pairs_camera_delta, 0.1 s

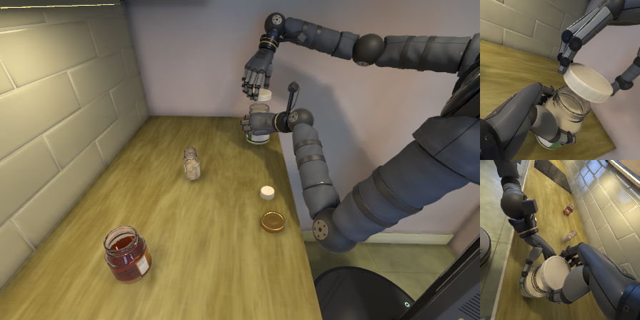R 71 -234 796, -3 81 58, -51 49 -71, 70, tips 15 6 125, 21 92 126, 4 91 125, -12 85 122, -27 87 109. L 70 -146 851, 0 -9 100, 100 2 0, 82, tips 17 1 125, 22 -95 126, 4 -96 125, -13 -93 121, -28 -95 107. Camera 450, 1 -82 -57

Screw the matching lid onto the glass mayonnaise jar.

R: position x=+3 y=+17 z=+13 rotation rx=+1.8 ry=-2.2 rz=+2.3 grip=-15 thumb thumb_x=+1 thumb_y=+21 thumb_z=-2 index index_x=-1 index_y=-13 index_z=+0 middle middle_x=+1 middle_y=-8 middle_z=-1 ring ring_x=+0 ring_y=+1 ring_z=+0 | L: position x=+0 y=+1 z=+1 rotation rx=+0.0 ry=+0.2 rz=-0.4 grip=-15 thumb thumb_x=+1 thumb_y=-40 thumb_z=-3 index index_x=-2 index_y=+19 index_z=+1 middle middle_x=+0 middle_y=+12 middle_z=+0 ring ring_x=+0 ring_y=+4 ring_z=+1 little little_x=+0 little_y=+0 little_z=+0
